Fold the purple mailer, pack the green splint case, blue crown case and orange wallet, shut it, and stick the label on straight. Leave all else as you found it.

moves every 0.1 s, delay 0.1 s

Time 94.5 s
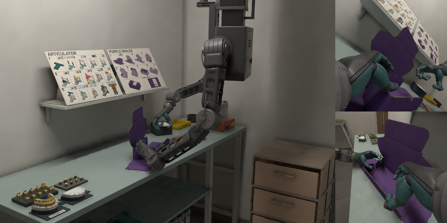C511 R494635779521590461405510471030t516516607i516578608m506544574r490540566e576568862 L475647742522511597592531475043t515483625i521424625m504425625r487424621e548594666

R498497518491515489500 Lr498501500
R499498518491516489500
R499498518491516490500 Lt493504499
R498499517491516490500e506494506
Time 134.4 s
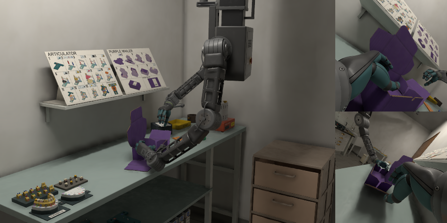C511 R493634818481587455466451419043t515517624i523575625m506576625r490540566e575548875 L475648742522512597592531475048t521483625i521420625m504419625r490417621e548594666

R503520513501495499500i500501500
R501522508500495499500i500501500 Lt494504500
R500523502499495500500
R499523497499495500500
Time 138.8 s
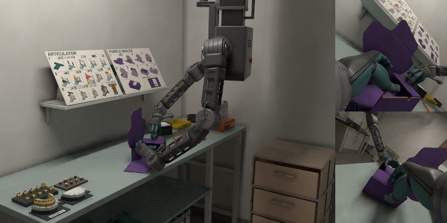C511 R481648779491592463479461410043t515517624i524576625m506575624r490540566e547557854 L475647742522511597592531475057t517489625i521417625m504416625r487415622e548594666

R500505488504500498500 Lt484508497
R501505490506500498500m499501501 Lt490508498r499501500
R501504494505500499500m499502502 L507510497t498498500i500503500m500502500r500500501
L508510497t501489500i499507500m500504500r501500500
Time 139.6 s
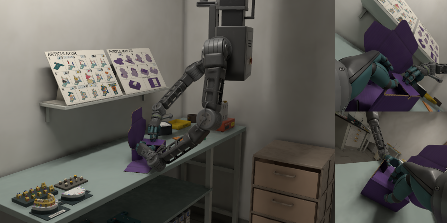C511 R480649775492594468478467408044t515518624i524576625m506577626r490540566e544556852 L475648741522511597592531475034t520473623i521426624m504421624r490414621e548594666

L505509501t495509501i500495501
Lt495510501i500496500m500498500
L505509500t494509500m500498500
Rm500499500 Lt494508500i500498500
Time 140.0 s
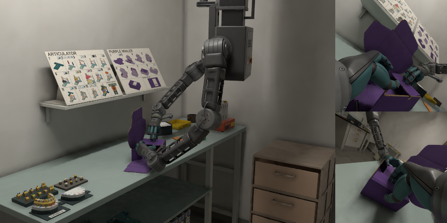C511 R480649775492594467478467408044t515518624i524576625m506577626r490540566e544556852 L475648741522511597592531475045t522479624i521420625m504418625r490414621e548594666

Lt493507500i500498500
Lt493507500
Rm500498500
R502502500502500499500t500501500m500499500 Lt492507500i500499500
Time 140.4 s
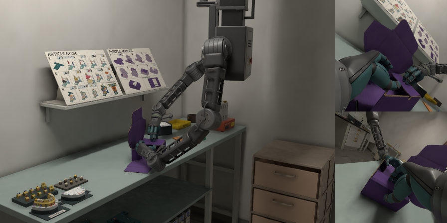C511 R480649775492594467478466408044t515518624i524576625m506577626r490540566e544556852 L475648741522511597592531475050t523482625i521418625m504417625r490414621e548594666

R502506498508500497500t501508499i500497500m500496499r500500499 Lm500499500
R502510496515500496500r500500498
R502513495519500495500r500500498
R502514497520500495500r500500498
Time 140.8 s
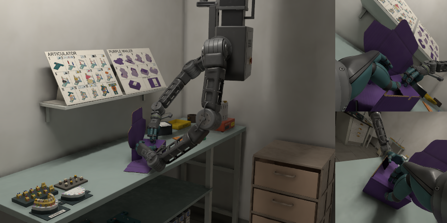C511 R480652775495598480477480405035t516524624i523574625m506575625r490540565e539552850 L475648741522511597592531475052t523484625i521417625m504417625r490414621e548594666

R501514499519500495500t500504500i500497500m500497500r500501498
R501512500517500496500m500497500r500501498
R501509501511500498500i500496500m500497500r500501498e484488479
R502507501t500504500i500496500m500496500r500500498
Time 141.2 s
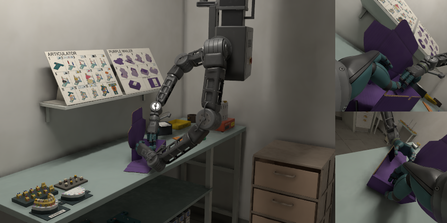C511 R480656775501600504476504403030t516527624i524572625m506572624r490541562e526540839 L475648741522511597592531475052t523484625i521417625m504416625r490414621e548594666

Rt500504499r500500497
hold
Rt499501500 L506510499
Rt499499500r500500501
Rm500500501r500500502
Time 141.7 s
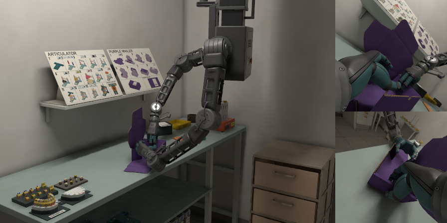C511 R480658775501600506476506403026t516529624i524569625m506569625r490541559e525540837 L475648741522511597592531475052t523484625i521417625m504416625r490414621e548594667

Rt500505499i500497499m500498500
R502501501t501510498i499495499m500495499
R502501502t501511497i499494498m500494498
R503501502t501511497i499494499m500494498e503504504
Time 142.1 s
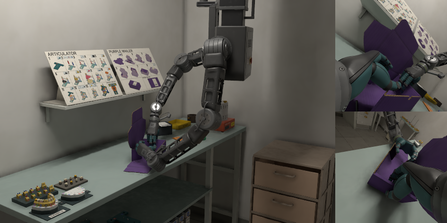C511 R480658775501600506476506403023t515530624i523567625m506568625r490541561e525540837 L475648741522511597592531475052t523484625i521417625m504416625r490414621e548594667

R503500502t501512497i500494499m500494498e504504506
R503500502t500512497e503502504
R503499503t501513496i500494498m500494498
R502497503499500500500t501515496i499492498m499493498
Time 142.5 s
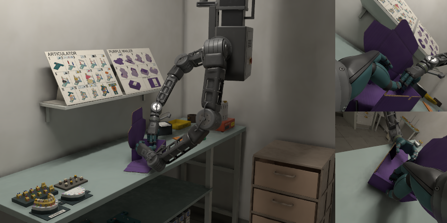C511 R480657776501600506476506403019t515532623i524566625m506566624r490542561e526541838 L475648741522511597592531475052t523484625i521417625m504416625r490414621e548594666

R503496503496500500500t501515495i499491497m499491497r500500499
R502495504492500501500t501516495i499490498
R503494505487500503500t501517494i499489497m500490497
R503494507484500504500t501518493i498489497m500490496
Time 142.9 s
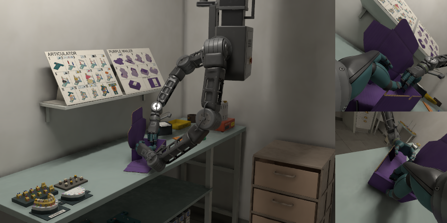C511 R481656776501600501477501403017t515533623i524565625m506565624r490542560e529543842 L475648741522511597592531475052t524484625i521417625m504416625r490414621e548594667

R502495508483500504500t502520493i498488496m500489496
R501496508485500504500
R501497508488501503500t502521492i499486496m499487495r500500499 L505509500
R501497507493501502500t502521491i498485495m499486494
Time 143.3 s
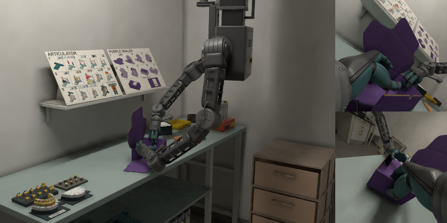C511 R481655777496598480478479405015t516535623i523565625m507565625r490542560e541555850 L475648741522511597592531475052t524484625i521417625m504416625r490414621e548594666

R500498507t502522491i498484495m499485494
hold
Rt502524490i498483494m499484493r500500499
R500498505 L505509499
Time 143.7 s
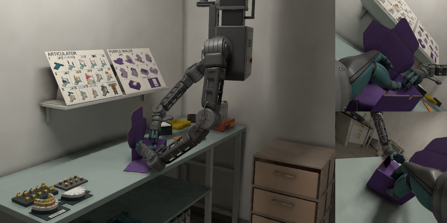C511 R481655777494596474478473406014t516536623i524565625m506565626r490542559e545558850 L475648741522511597592531475052t524484625i521417625m504416625r490414621e548594666

Rt502525489i497481494m499483492r500500499
Rt503526488i497481493m500482491
R501498505496501501500
R502499504490502502500t503528487i498480493m499481491r500501499
R503498505486502503500t503529486i498480492
R503496505485501504500
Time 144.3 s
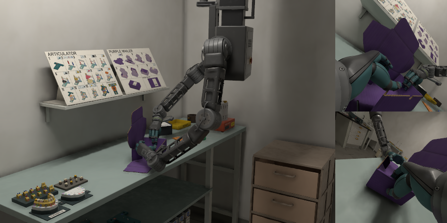C511 R481655777493595471477470407014t516536623i523565626m508565626r490542558e547560851 L475648741522511597592531475052t524484625i521417625m504416625r490414621e548594666

R501495505489501503500t504531484i497481492m499482490r500500499
hold
Rt504532483i497481492m500483490r500500498
R500498503498500500500
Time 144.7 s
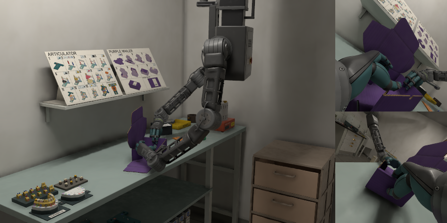C511 R482654778489589457478455413010t515537623i523561625m505562625r490543558e552566850 L475648741522511597592531475052t524484625i521417625m504416625r490415621e548593666

hold
Rt504530484i498483493m499484491
R500497502t504529485i498484493
hold
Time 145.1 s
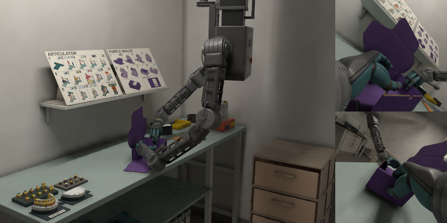C511 R482654778489589456479454414008t515537623i523561625m506561625r489544558e552566850 L475648741522511597592531475052t524484625i521417625m504416625r490415621e548593666

R500498502502501498500t503527487i497485494m499486492
R500502502509501497500i497486494r500500498
R500505502516500495500t503526488m500487493
R500507500519500494500t503524489
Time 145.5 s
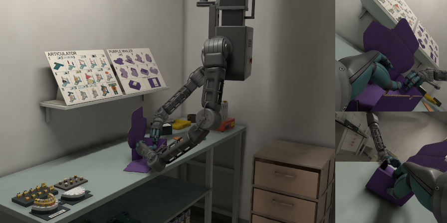C511 R482655778490591461477459411008t515538622i523561625m505561625r490543557e551565850 L475648741522511597592531475052t524484625i521417625m504416625r490415621e548593666

R500507500516500495500
R501508502509500497500t502520490
R502512503504500498500t502519491
R503514504t503521489i499487495m498488493
